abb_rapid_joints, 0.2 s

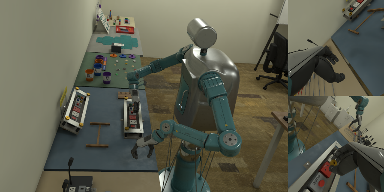R joints 49 39 -60 103 81 -67 -46, 397 -97 104, 0 0 -100, -8 100 0, 18, tips 15 30 124, 24 63 125, 6 63 125. L joints -16 66 0 130 34 -59 43, 381 359 122, 0 0 -100, -100 0 0, 46, tips 15 -16 124, 21 -77 126, 4 -78 125. Torso joints 348. Base. Camera 526 1341 1023, -11 -87 -49, -99 7 9
T_ROB_R: MoveAbsJ [48.7,38.8,-60.4,103.2,80.9,-66.8,-45.6], vmax, fine, tool0;
T_ROB_R: g_MoveTo 17.8;
T_ROB_R: Set_thumb [15.3,29.8,124.2];
T_ROB_R: Set_index [23.9,62.5,125.1];
T_ROB_R: Set_middle [6.4,62.6,125.2];
T_ROB_L: MoveAbsJ [-15.8,66.0,-0.2,129.7,33.7,-58.8,43.1], vmax, fine, tool0;
T_ROB_L: g_MoveTo 46.5;
T_ROB_L: Set_thumb [15.4,-16.0,124.1];
T_ROB_L: Set_index [21.4,-77.4,125.8];
T_ROB_L: Set_middle [4.2,-77.7,125.4];
Set_torso [348.4];
Set_base [0.0,0.0,0.0];

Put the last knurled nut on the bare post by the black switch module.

T_ROB_R: MoveAbsJ [53.4,26.2,-65.0,95.6,82.9,-73.3,-54.6], vmax, fine, tool0;
T_ROB_R: g_MoveTo 3.0;
T_ROB_R: Set_thumb [16.3,41.2,121.4];
T_ROB_R: Set_index [22.9,56.7,123.3];
T_ROB_R: Set_middle [6.3,57.7,123.3];
T_ROB_L: MoveAbsJ [-15.9,66.0,-0.1,129.7,33.8,-58.7,43.1], vmax, fine, tool0;
T_ROB_L: g_MoveTo 46.7;
T_ROB_L: Set_thumb [15.5,-16.2,124.1];
T_ROB_L: Set_index [21.5,-77.2,125.8];
T_ROB_L: Set_middle [4.3,-77.4,125.4];
